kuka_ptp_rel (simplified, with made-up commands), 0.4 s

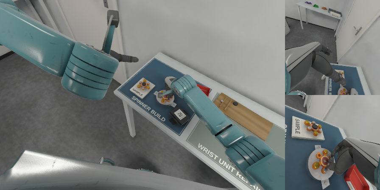R joints 36 6 -45 71 8 -58 31, 544 -44 24, 1 1 -100, 97 24 1, 2, tips 18 34 106, 19 56 108, 6 45 63. L joints 99 34 -98 144 -132 115 24, 418 143 337, 72 -36 -59, -23 -93 29, 96, tips 15 12 123, 21 -106 124, 4 -106 125. Torso joints 383. Base. Camera 111 12 627, 55 10 -83, 18 -98 0

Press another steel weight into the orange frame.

R: PTP_REL {A1 -0.05, A2 -0.14, A3 0.00, A4 -0.50, A5 -0.11, A6 0.42, A7 -0.01}
R: GRIP(0.0)
R: SET_thumb({thumb_x 0.0, thumb_y -4.5, thumb_z 3.9})
R: SET_index({index_x -1.8, index_y 5.6, index_z 6.4})
L: PTP_REL {A1 0.04, A2 0.06, A3 0.03, A4 -0.07, A5 0.03, A6 -0.09, A7 -0.11}
